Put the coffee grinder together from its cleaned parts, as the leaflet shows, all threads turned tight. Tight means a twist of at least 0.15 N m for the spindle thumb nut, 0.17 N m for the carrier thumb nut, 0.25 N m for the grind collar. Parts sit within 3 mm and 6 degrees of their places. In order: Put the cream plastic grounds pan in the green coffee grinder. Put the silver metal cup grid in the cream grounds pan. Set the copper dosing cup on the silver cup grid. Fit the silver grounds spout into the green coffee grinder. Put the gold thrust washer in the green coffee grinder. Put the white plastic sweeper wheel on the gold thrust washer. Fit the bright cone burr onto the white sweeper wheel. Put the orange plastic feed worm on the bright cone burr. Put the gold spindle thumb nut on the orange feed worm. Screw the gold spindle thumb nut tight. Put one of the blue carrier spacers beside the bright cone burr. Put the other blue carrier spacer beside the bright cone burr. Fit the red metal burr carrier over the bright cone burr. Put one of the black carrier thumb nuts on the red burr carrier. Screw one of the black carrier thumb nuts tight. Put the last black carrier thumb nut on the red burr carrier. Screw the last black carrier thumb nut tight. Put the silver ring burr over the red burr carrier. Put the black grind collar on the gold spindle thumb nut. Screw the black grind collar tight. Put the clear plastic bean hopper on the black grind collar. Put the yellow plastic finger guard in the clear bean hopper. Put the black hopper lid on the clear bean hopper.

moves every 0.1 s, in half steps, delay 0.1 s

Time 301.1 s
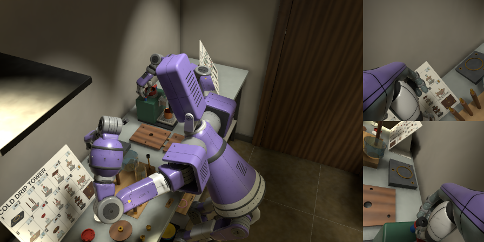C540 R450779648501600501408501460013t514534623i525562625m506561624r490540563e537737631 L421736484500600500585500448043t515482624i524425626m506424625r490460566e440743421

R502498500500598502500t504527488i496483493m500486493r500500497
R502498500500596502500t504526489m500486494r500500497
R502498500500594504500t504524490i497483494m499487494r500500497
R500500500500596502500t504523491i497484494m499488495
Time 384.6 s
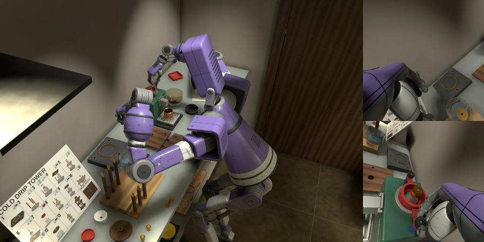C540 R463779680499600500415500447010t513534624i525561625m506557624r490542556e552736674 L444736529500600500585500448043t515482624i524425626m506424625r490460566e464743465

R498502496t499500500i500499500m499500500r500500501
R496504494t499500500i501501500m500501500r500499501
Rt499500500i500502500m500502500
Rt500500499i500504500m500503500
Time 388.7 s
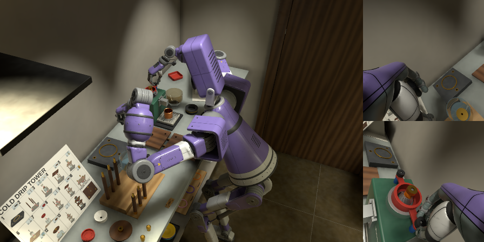C540 R463779680499600500405499468013t514531624i524561625m506558625r490543556e557736675 L444736529500600500585500448043t515482624i524425626m506424625r490460566e463743465

Rt500499500i500502500m500502500
Rt501499499i500503500m500503499
R500504498500494500500t501499500i500504501m500503500
R500502498500466500500t502497500i500508501m500506501r500499504
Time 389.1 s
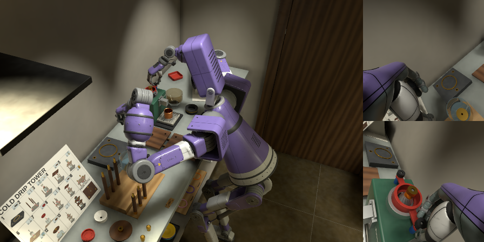C540 R463779679499600500406499467018t513528624i524562624m506561624r490543556e557735675 L444736529500600500585500448043t515482624i524425626m506424625r490460566e464743465

R500502500500438498500t502498500i500509501r500498506
R498504500500424498500i500508501m500504501r500498508
R498504498500426500500i500506501m500502500
R500504498500452500500t500501500r500499504
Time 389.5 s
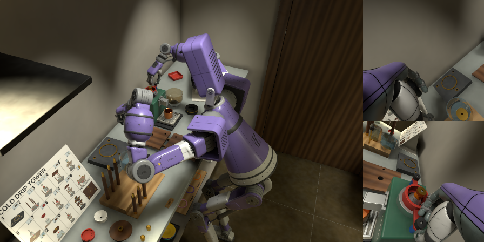C540 R463779679499600500433499426026t515526624i523569625m506566625r490540563e544736672 L444736529500600500585500448043t515482624i524425626m506424625r490460566e464743465

hold
Rr500500502
hold
Rt500503500i501500501m500497500
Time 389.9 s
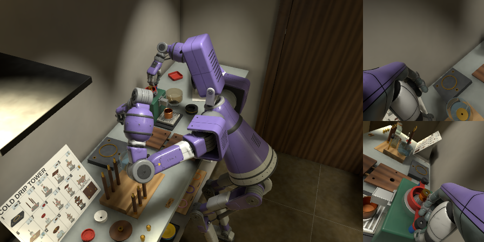C540 R463779679499600499439499421025t515527624i523569625m506566625r490540566e541737672 L444736529500600500585500448043t515482624i524425626m506424625r490460566e464743465

R502504500t500505500i501493500m500495500
R504504502t500505500i501490500
Rt500499500i500494500m500495500
Rt500499500i500494500m500496500
R500504502502502500500t501510497i499496498m500497498r500500499
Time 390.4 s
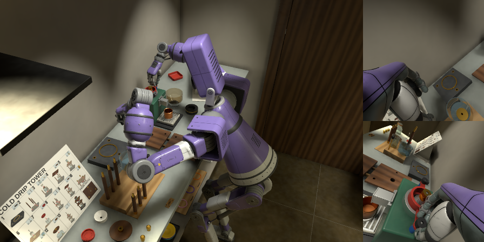C540 R463779679500600499439499421018t515529625i524562626m506561625r490540566e541737672 L444736529500600500585500448043t515482624i524425626m506424625r490460566e464743465

R500504504502504500500t502523492i498490496m499492495r500500497
R502504504502514500500t504534486i497485494m499487493
R502504502500526500500i497484493m499486493r500500497e533496509
R500504502500532500500r500500497
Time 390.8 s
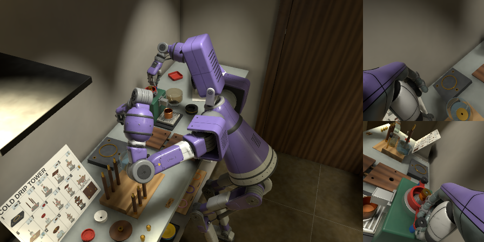C540 R463779679499600500433500426013t514532624i524561625m506559624r490540563e545736673 L444736529500600500585500448043t515482624i524425626m506424625r490460566e464743465

R500504502500532498500
R500502502500532500500r500500497
R500502502500532500500r500500497
R500502502500532500500
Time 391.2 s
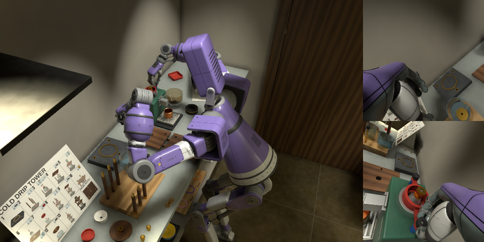C540 R463779679500600499418500443012t513533624i523561624m505559624r490540560e552736674 L444736529500600500585500448043t515482624i524425626m506424625r490460566e464743465

R500502500502532500500r500501497
R500502500502532500500
R500502502500532500500e522490504
R500502502500532500500i498485495r500501499
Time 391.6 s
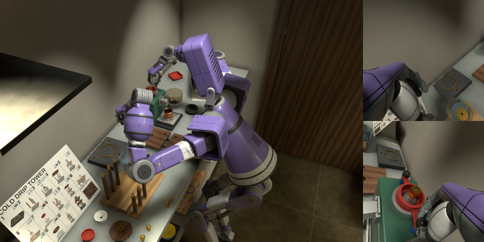C540 R463779679500600500407500464012t513532624i523560624m505559624r490541557e557735675 L444736529500600500585500448043t515482624i524425626m506424625r490460566e464743465

R500502500500532500500
R500502500500532500500
R500502500500530500500
R500502500500520500500t509531487r500501500
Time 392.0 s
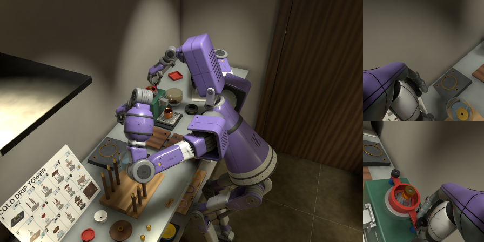C540 R464779679500600500401500487011t511533623i525559625m505559624r490542556e561734675 L444736529500600500585500448043t515482624i524425626m506424625r490460566e464743465

hold
Rt510529488m500487494
hold
R500502500500502500500
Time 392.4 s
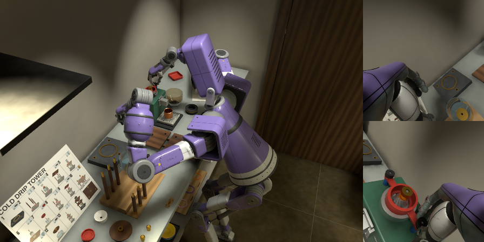C540 R464779679500600500400500492011t512533624i525559625m506559624r490543556e561734675 L444736529500600500585500448043t515482624i524425626m506424625r490460566e464743465

R500502500500516500500t510528488i496487494m500488494
R500502500500530500500t510527489i496487495
R500502500500536500500
R498502498500534500500t509528488
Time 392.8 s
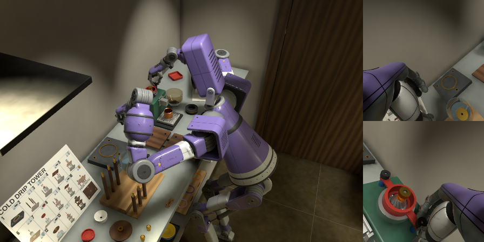C540 R464779679499600500400499507012t513533624i524560625m506559624r490543556e562734675 L444736529500600500585500448043t515482624i524425626m506424625r490460566e464743465

R498502498500522500500t508529487i497485494
hold
hold
R500502498500514500500
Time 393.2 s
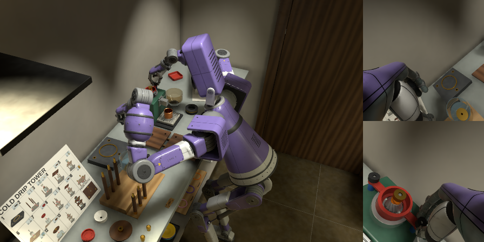C540 R464779679499600500402499520012t514533624i524560625m506559624r490543556e562733675 L444736529500600500585500448043t515482624i524425626m506424625r490460566e464743465

R500502498500530500500e496492498
R500502498500536498500
R498502498500534498500
R498502498500522500500
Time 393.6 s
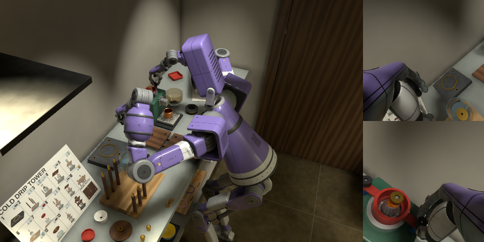C540 R464779679500600500408500540012t514533624i525561625m506559624r490543556e561732675 L444736529500600500585500448043t515482624i524425626m506424625r490460566e464743465

hold
R498502498500502500500t509529487i496484493
hold
hold
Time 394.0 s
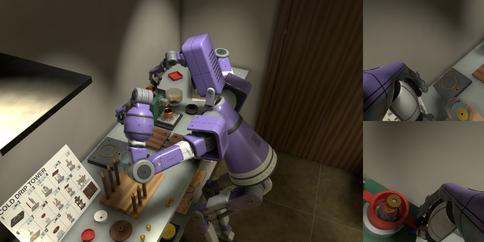C540 R464779679499600500412499547012t514533624i524560625m506559624r490543556e561732675 L444736529500600500585500448043t515482624i524425626m506424625r490460566e464743465

R498502498500514498500t509531486m499487494
R498502498500530498500
R498502498500536500500
R498502498500534500500i497483493e478488496
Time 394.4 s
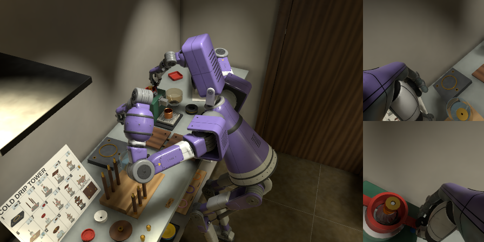C540 R464779679500600500421500562012t514533624i523561625m506559624r490543556e559732675 L444736529500600500585500448043t515482624i524425626m506424625r490460566e464743465

R498502498500522500500
hold
hold
Rt508524491i498487495m500491496
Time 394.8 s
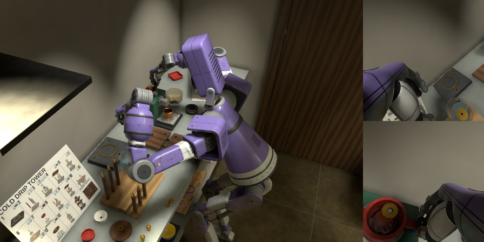C540 R464779679499600500427499569012t513533624i524561625m506559624r490543556e557730675 L444736529500600500585500448043t515482624i524425626m506424625r490460566e464743465

Rt503508498i499496499m500497499
Rt500499500i500501500m500501500
Rt500499500m500501500
Rt501499500i500502500m500501500
Rt501499500i500503500m500502500
Rt501495500i500506500m500505500r500499501
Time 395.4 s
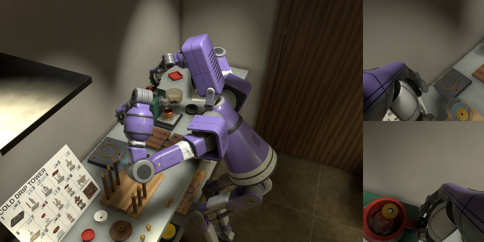C540 R464779679500600500427500569017t513530624i524563625m505562624r490543556e557730675 L444736529500600500585500448043t515482624i524425626m506424625r490460566e464743465

Rt502495500i500506500m500507500r500499505
Ri500503500r500499505
Rt501499500m501503501r500499505
R500496500r500499505
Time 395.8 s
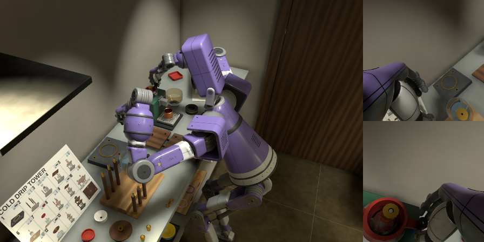C540 R463779679500600500427500569028t514525624i524568625m506568625r490541562e557730675 L444736529500600500585500448043t515482624i524425626m506424625r490460566e464743465

R500484500r500499504
R500470500r500499503
R500458500t501500500
R500454500
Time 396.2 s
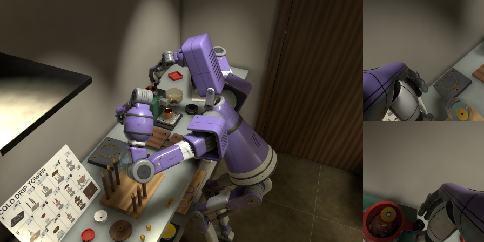C540 R463772679499600500427500569027t515526624i524568625m506568625r490540565e557729674 L444736529500600500585500448043t515482624i524425626m506424625r490460566e464743465

R500462500r500500501
R500472500
R500484500
hold
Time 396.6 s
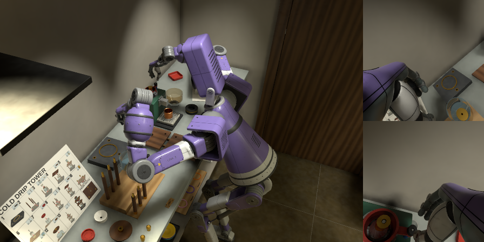C540 R463767679500600500427500569027t515526624i524568625m506568625r490540566e556727674 L444736529500600500585500448043t515482624i524425626m506424625r490460566e464743465

R500500500
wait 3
R502500500
R506500501
hold
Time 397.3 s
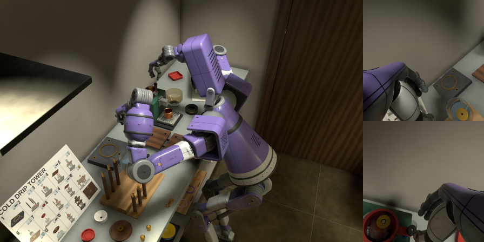C540 R464767679500600500427500569027t515526624i524568625m506568625r490540566e557727674 L444736529500600500585500448043t515482624i524425626m506424625r490460566e464743465

R502498500
hold
hold
R500506500500486500500t500501500m500499500
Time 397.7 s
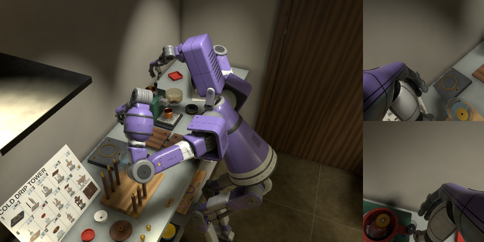C540 R464767679500600500427500569027t515526624i524568625m506568625r490540566e557727674 L444736529500600500585500448043t515482624i524425626m506424625r490460566e464743465

R500510500500470500500t500503499m500498499
R500512502500464500500t501510498i499496499m500495498r500500498
R500512502500464500500t500501500i500501500m500499500r500500499
R500512500500464500500t500506499i500497500m500497500r500500498e512502501
